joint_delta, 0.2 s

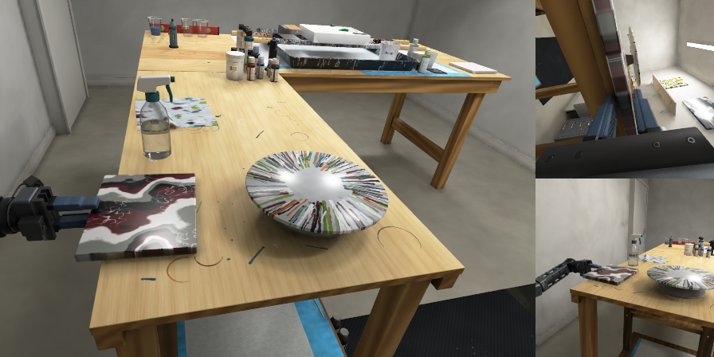R joints -88 16 84 103 -108 -93 166, 690 -101 869, -7 -100 1, 0 1 100, 28. Torso joints 320. Camera 96 -259 1315, 80 -26 -53, -25 -96 9

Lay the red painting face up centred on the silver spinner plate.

R501499500498500500502472
